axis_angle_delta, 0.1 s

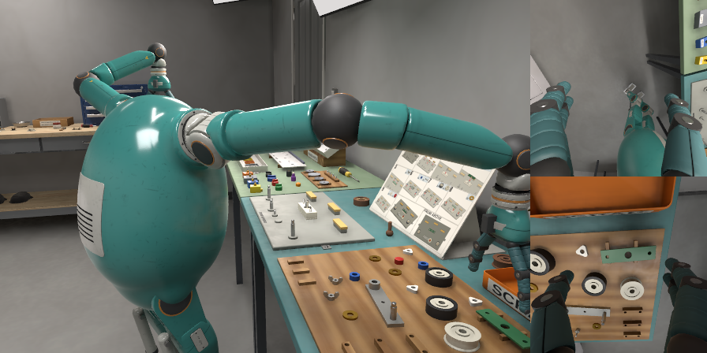R 261 -769 92, 1 1 -100, -50 -86 -1, 126, tips 0 -73 145, 12 72 147, -12 72 146. L 260 542 327, -1 2 -100, 65 -76 -2, 126, tips 0 75 145, 12 -74 147, -12 -74 147. Base. Camera -498 -1028 469, 62 75 -24, 77 -64 -2

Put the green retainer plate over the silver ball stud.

right position: -0.5 -1.8 -2.7; rotation: -0.12 -0.12 0.99 3.0; thumb: 0.0 -0.1 0.0; index: 0.0 0.0 0.0; middle: 0.0 0.0 0.0
left position: 0.0 0.0 0.0
base: 0.0 0.0 0.0
